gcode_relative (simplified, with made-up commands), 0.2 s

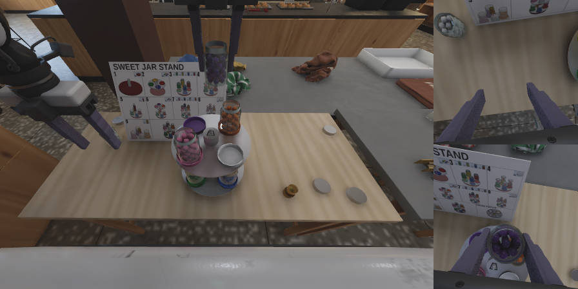R 503 2 338, 24 0 -97, 0 -100 0, 56. L 381 315 189, 0 0 -100, 0 -100 0, 76. Base. Head 0 53. Camera 144 0 496, 60 0 -80, 0 -100 0

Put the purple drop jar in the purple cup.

T1 G91 G1 X-21.6 Y32.6 Z0.2 A-0.1 B0.1 C0.0 S46.3
